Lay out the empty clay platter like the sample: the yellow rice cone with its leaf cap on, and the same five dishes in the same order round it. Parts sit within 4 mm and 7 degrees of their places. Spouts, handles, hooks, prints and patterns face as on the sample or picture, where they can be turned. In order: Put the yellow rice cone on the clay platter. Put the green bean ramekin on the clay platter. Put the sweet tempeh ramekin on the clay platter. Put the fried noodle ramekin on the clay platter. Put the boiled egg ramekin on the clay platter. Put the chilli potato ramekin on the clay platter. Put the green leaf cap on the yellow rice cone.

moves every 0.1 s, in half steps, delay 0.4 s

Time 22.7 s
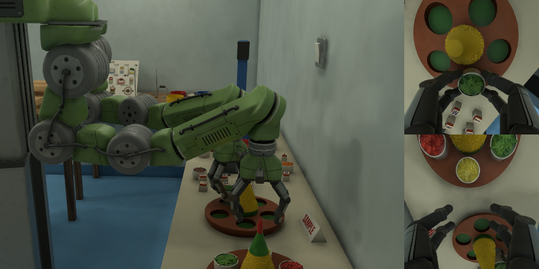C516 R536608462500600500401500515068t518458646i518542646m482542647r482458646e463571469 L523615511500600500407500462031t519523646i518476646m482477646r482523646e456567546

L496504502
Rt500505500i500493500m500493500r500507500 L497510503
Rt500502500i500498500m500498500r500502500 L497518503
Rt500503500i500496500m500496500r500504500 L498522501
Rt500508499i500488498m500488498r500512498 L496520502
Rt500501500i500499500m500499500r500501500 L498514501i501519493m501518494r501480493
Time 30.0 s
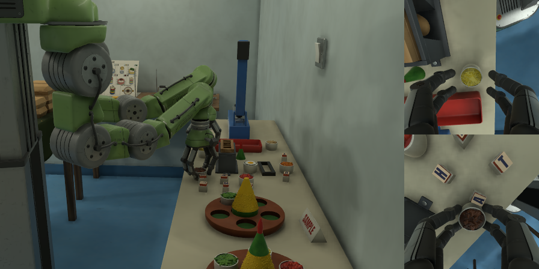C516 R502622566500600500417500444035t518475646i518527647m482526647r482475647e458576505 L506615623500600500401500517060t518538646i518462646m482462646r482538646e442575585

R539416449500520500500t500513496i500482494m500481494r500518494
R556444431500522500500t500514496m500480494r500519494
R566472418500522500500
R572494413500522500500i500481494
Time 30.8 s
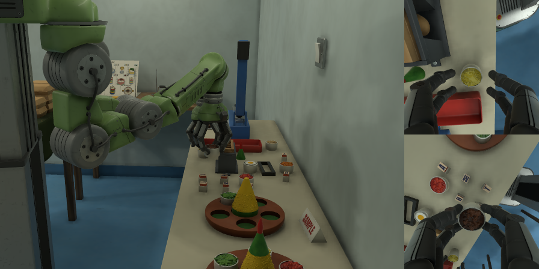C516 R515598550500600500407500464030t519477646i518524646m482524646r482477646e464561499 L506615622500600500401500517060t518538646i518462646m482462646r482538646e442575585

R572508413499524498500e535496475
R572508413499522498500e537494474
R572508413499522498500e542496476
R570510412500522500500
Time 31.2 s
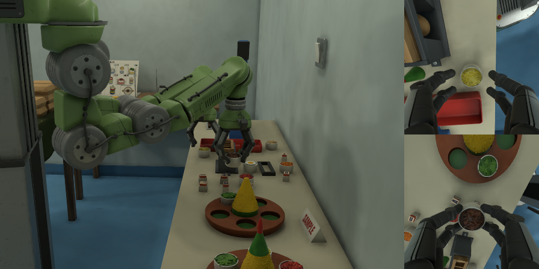C516 R531600533500600500402500479030t519477646i518524646m482524646r482477646e470562493 L506615622500600500401500517060t518538646i518462646m482462646r482538646e442575585

R570508412500520500500
R564510408499520498500
R550510403499518498500
R526510396499512498500
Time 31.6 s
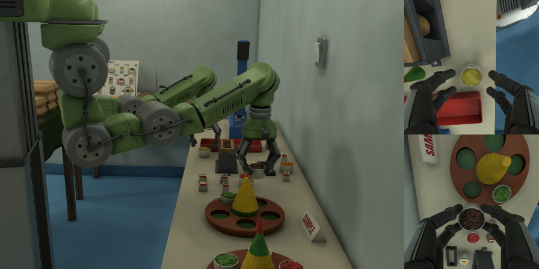C516 R546602515500600500400500495030t519477646i518524646m482524646r482477646e479561488 L506615622500600500401500517060t518538646i518462646m482462646r482538646e442575585

R497510395
R463510401
R434510415
R411510444
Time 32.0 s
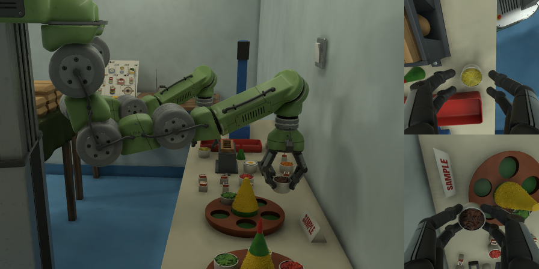C516 R559605496499600500400499509030t519477646i518524646m482524646r482477646e485561480 L506615622500600500401500517060t518538646i518462646m482462646r482538646e442575585

R400512474
R405520507
R421526529
R450530530
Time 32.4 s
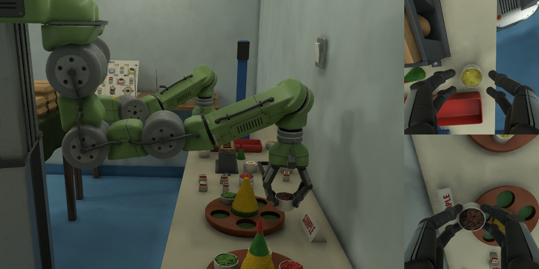C516 R550607476500600500400500510030t519477646i518524646m482524646r482477646e473566473 L506615622500600500401500517060t518538646i518462646m482462646r482538646e442575585

R476528516
R493518505
hold
Re509534501
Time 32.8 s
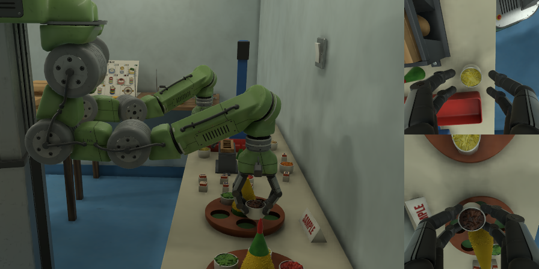C516 R533611478501600500400501510030t519477646i518524646m482524646r482477646e458571473 L506615622500600500401500517060t518538646i518462646m482462646r482538646e442575585

Re509534501
R496498500
hold
R497502499
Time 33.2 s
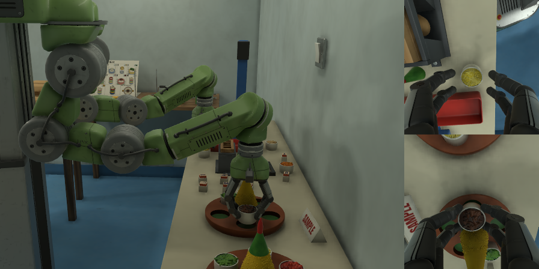C516 R532615479500600500400500510030t519477646i518524646m482524646r482477646e457572474 L506615622500600500401500517060t518538646i518462646m482462646r482538646e442575585

R497508499
R497514499
R497520499t499514495i501482494m501480493r501518494
R497520499
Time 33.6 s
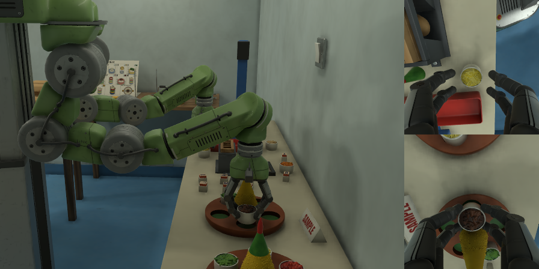C516 R531615479500600500400500510030t519477646i518524646m482524646r482477646e457572474 L506615622500600500401500517060t518538646i518462646m482462646r482538646e442575585

R497516499
R498510501
Re502518499
Ri501482494m501480493r501518494
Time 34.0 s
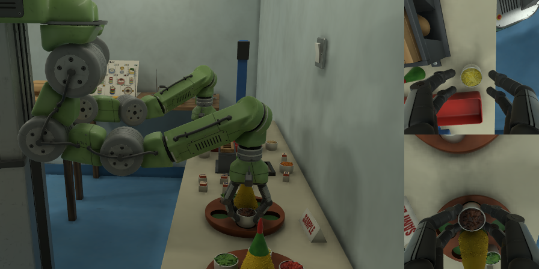C516 R531618479500600500400500510030t519477646i518524646m482524646r482477646e457575473 L506615622500600500401500517060t518538646i518462646m482462646r482538646e442575585

Ri501482494m501481493r501518494
Ri501482494m501481493r501518494
Rt500507498i501490498m501490498r501509498 L497504499t500495500i500505500m500505500r500495500
Rt500499500i500499500m500500501r500501500 L497516499
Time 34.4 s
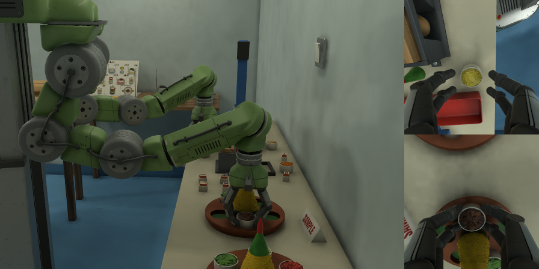C516 R531620479500600500400500510030t519477646i518524646m482524646r482477646e457577474 L506615622500600500401500517060t518538646i518462646m482462646r482538646e442575585

Ri500501500m500501500r500499500 L499526498i500505500m500505500r500495500
Rt500499500i500502500m500502500r500499500 L500530500t500496500i500505500m500505500r500495500
R497502499t500499500i500502500m500502500r500499500 L500526500t500496500i500505500m500505500r500495500
Rt500498500i500503500m500503500r500498500 L497518499t500496500i500505500m500505500r500495500
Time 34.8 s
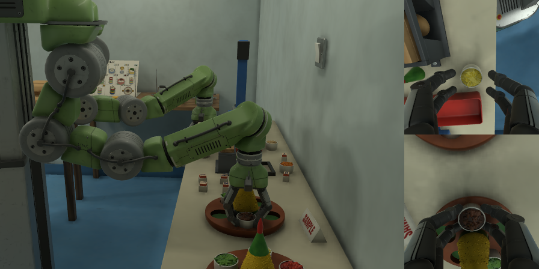C516 R531620479500600500400500510032t519476647i518524646m482524646r482476646e457576474 L506616622500600500401500517054t518535646i518465646m482465646r482535646e442576585

Rt499492500i500508500m500508500r500492500 L497508499t500496500i500505500m500505500r500495500
Rt499490500i500510500m500510500r500490500 Lt500496500i500505500m500505500r500495500
Ri500510500m500510500r500490500 Lt500496500i500505500m500505500r500495500
Rt500498500i500507500r500492500 Lt500496500i500505500m500504500r500495500
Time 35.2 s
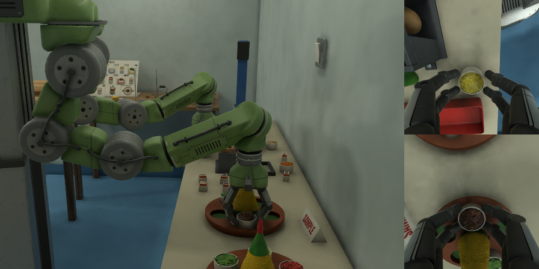C516 R531620479500600500400500510036t519474647i518526646m482526646r482475646e457577474 L506622622500600500401500517044t518530646i518471647m482471646r482530647e441579585

Rt500501500i500505500m500505500 Lt500499501i500500499m500500501r500500499
R499494498t500497500i500509500m500509500r500490500 L499490498t500496499i500508498m500507498r500492498
R498482496500502500500m500509500 L499472498500502500500t500491497i500516495m500516495r500485495
R506464482i500502500m500503500r500496500e514488496 L501442497500504500500t500487495i500521493m500521492r500479493e503484503
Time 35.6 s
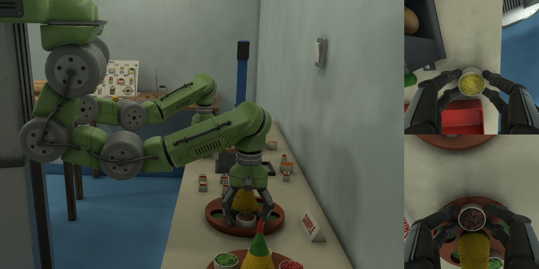C516 R531620479500600500400500510054t518465647i518536646m482535646r482466646e457577474 L506622622500600500401500517036t518526646i518475647m482475647r482525647e441579585

R516452461499506498500i500496500m500497500r500503500 L505412496500508500500m500519493
R528452438499508498500 L517392489500512500500
R537460422500508500500 L534388477500514500500m500518494
R541470411500508500500 L551402466500514500500
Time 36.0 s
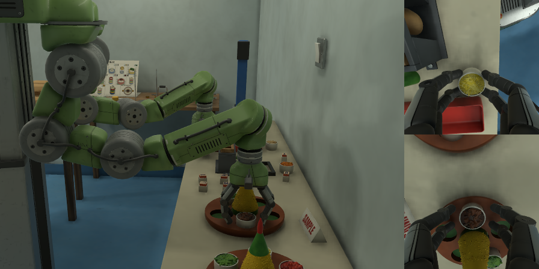C516 R531617478500600500401500510064t518463647i518543646m482542646r482457646e458575473 L506617622500600500402500518032t518525646i518477646m482477646r482524646e442577585

R544472408500508500500 L570418455500514500500
R545474410500508500500 L581436445498516501500
R543474411499508498500 L586448436500516500500
R538474415499508498500r500501500 L579462426500516500500
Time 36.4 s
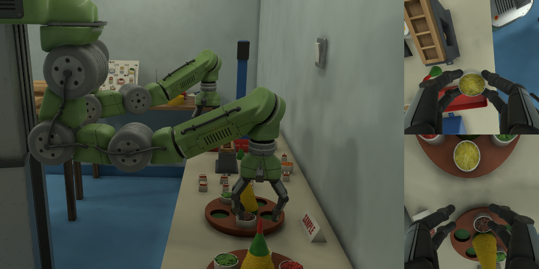C516 R539608463500600500401500516060t518462647i518539646m482539646r482461646e466569469 L513596618500600500404500527032t518524646i518477646m482477646r482524646e448561586

R533476423499506498500 L570472412499516498500
R527480439497504499500 L553484400499516498500
R516486461 L537496391499516498500
R507490480 L524506386499516498500
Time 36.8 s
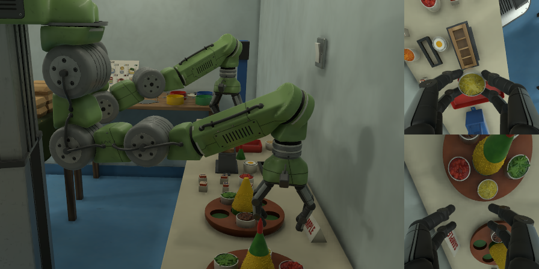C516 R548603445500600501402499522060t518462647i518539646m482539646r482461646e476563462 L530585606499600500407499538032t518524646i518477646m482477646r482524646e461549584

R500496494 L510512385499516498500
L503514384499516498500
L502516384499516498500
L502516384497516499500
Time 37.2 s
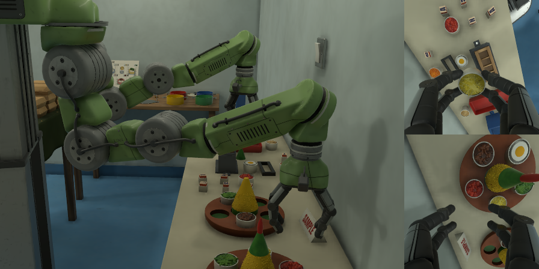C516 R553601435499600500403500524060t518462647i518539646m482539646r482462646e482560457 L539584583499600500413499548032t518524646i518477646m482477646r482524646e467546575

L502518384498516501500
L503518384500516500500
L502516384500516500500
L502518384497514499500
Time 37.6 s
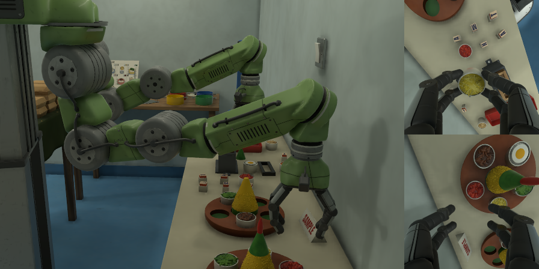C516 R553601435500600500403500524060t518462647i518539646m482539646r482462646e482560457 L541587559500600500419500558032t518524646i518477646m482477646r482524646e467548564

L502520384497514499500
L502532391499514498500
L501550400499514498500
L501570419497514499500
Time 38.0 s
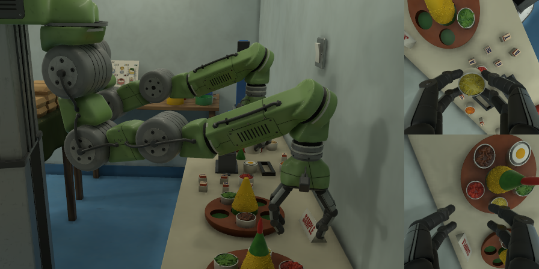C516 R553601435500600500403500524060t518462647i518539646m482539646r482462646e482560457 L542591535500600501426499567032t518524646i518477646m482477646r482524646e470549553

L499586446497512499500
L498580475499508498500
R497496503 L497558493499504498500
L499530503
